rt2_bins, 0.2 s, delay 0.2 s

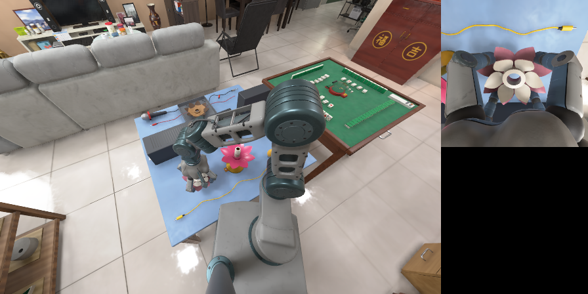R 252 307 127, 0 1 -100, 16 99 1, 100, tips 0 -59 157, 60 0 157, 0 60 158, -59 0 157. Base. Head 8 56. Camera 10 173 746, 55 8 -83, 14 -99 0

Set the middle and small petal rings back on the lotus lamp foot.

0 141 113 152 128 128 128 120 128 128 128 128 128 128 128 128 128 128 128 128 128 128 128 128 128
